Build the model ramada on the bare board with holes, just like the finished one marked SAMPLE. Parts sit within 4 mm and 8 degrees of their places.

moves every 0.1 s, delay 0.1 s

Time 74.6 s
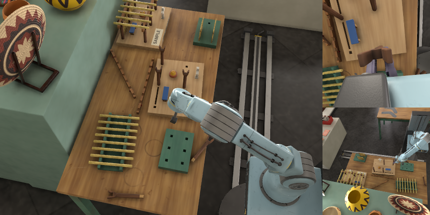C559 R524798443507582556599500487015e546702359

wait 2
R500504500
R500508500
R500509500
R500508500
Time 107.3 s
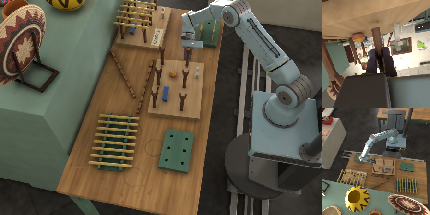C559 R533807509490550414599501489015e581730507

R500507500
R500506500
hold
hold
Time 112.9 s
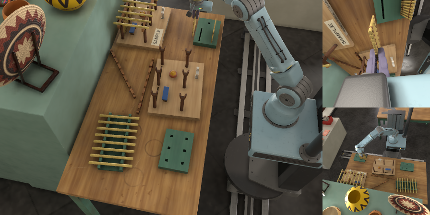C559 R543775551499600500598501479005e584702486

R473466466
R473467466500499500500
R473466466500499500500
R473467466500499500500
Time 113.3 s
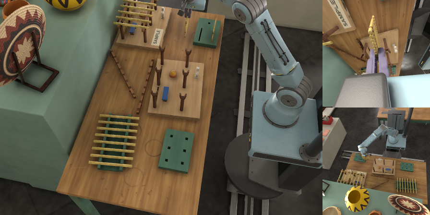C559 R531760537499600500598501482005e582696476

R472468465500498500500
R471470463
R471474463500499500500
R470480462500499500500
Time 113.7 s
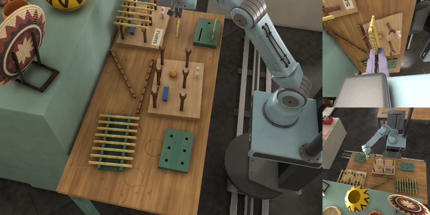C559 R519747521500600500599500483005e580693467

R467488459
R468504461500499500500
R472521465500498500500
R479537473
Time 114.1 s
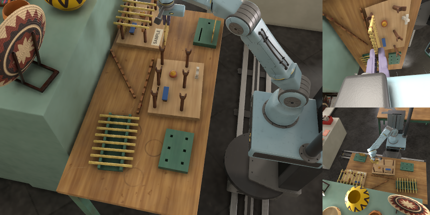C559 R505745504500600500599500485005e574695460

R487547483500499501500
R493552492500499501500
R496555496
R499554499
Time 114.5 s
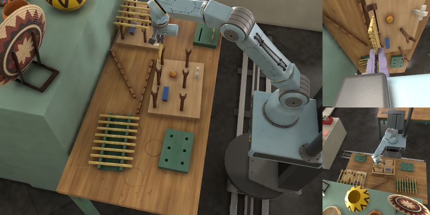C559 R500766497499600500599501487005e569698456

R501554500
R500549500
R500543500
R500532500
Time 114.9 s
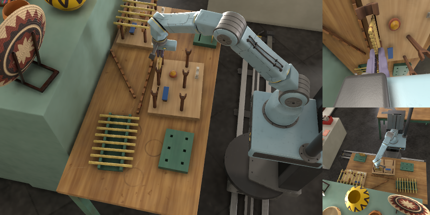C559 R500788497499600500599501487005e564704457

R500522500
R500511500
R500503500
hold
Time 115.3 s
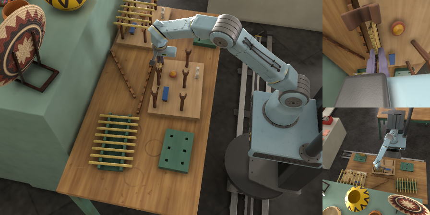C559 R500797497499600500599501487005e561708458

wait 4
R500499500
hold
hold
hold
R500504500499499500500
R500508500
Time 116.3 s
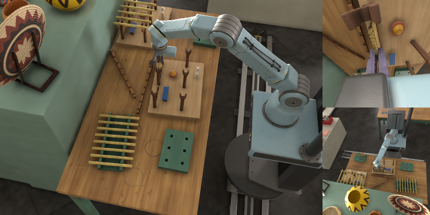C559 R500796497499600500599501487005e561708458

R500509501
R500508500
R500508500
R500509499
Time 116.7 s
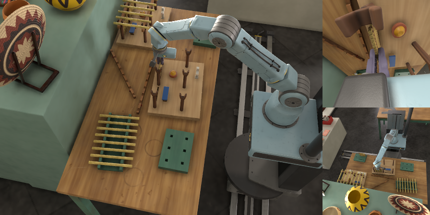C559 R500800497499600499599501487005e560710459

R500509500
R500508500
R500505500
hold
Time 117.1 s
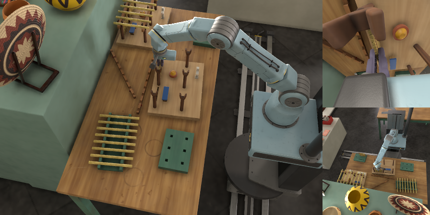C559 R500804497499600499599501487005e559712459

hold
R500500500500500500510
hold
hold
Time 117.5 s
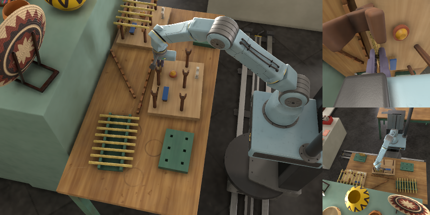C559 R500804497499600499599501487011e559712459

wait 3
R499500500
R498497500
R498486500
R500473501
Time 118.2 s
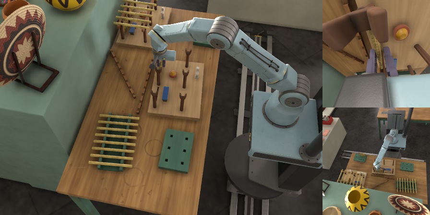C559 R499803497499600499599501487016e559712459

R505460506
R512455512500501500500
R524462522
R533475530500502500500
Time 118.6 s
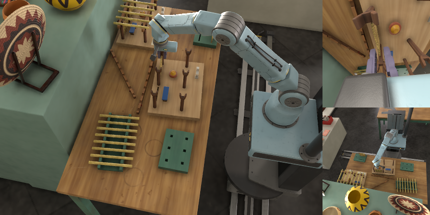C559 R502788499499600499599501487016e564705459

R538486536
R540494537500501499500
R541500537500501499500
R541503538500502500500
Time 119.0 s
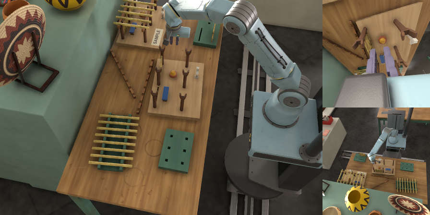C559 R517780514499600499599501485016e574697465

R540505537
R539507537500501500500
R541507537500502500500
R541507537
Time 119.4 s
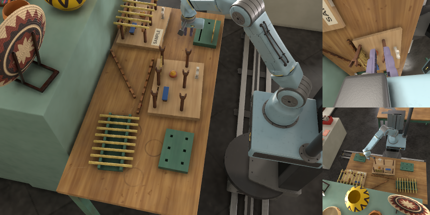C559 R535783530499600499599501483016e581696474

R540507537500501499500
R541507538500502499500
R540507537
R539509536500501500500
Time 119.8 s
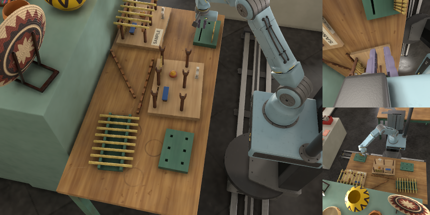C559 R553786547500600499598500480016e587697484

R537513534500502500500
R532515529
R522517520501501500500
R512517512
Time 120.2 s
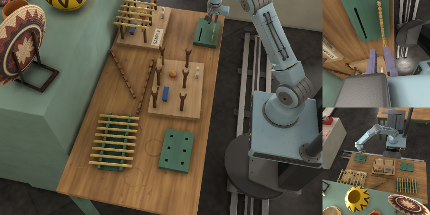C559 R569791562499600499598500478016e593701494

R504510504
R501503501
hold
hold
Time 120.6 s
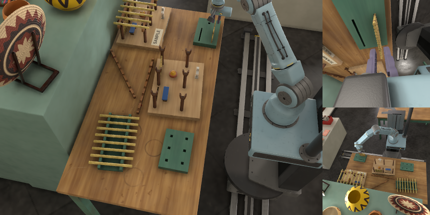C559 R572795565499600500598501478016e594704498

R500511500
R500520500
R501521500
R502514499
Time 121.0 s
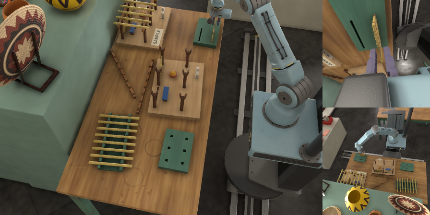C559 R572800565500600500598500478016e593706499

R502508499
hold
R500500500
R500499500500500500484
